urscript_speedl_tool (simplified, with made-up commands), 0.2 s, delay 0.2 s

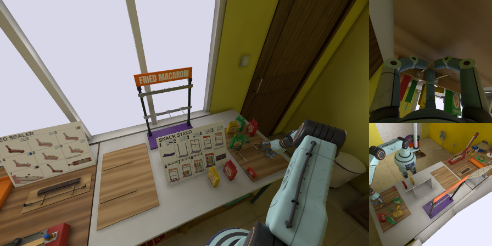R 577 766 581, -14 92 37, -93 0 -36, 13, tips 0 -15 132, 13 7 132, -12 7 133. Base. Camera 1578, 0 66 75, 100 0 0

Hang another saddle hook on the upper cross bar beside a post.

speedl(in_tool([0.001, 0.000, 0.002, 0.00, 0.00, 0.00]), a=5)
rq_move(251)
set_thumb([0.000, 0.000, 0.000])
set_index([0.000, 0.000, 0.000])
set_middle([0.012, -0.003, 0.001])
set_base([0.000, 0.000, 0.00])
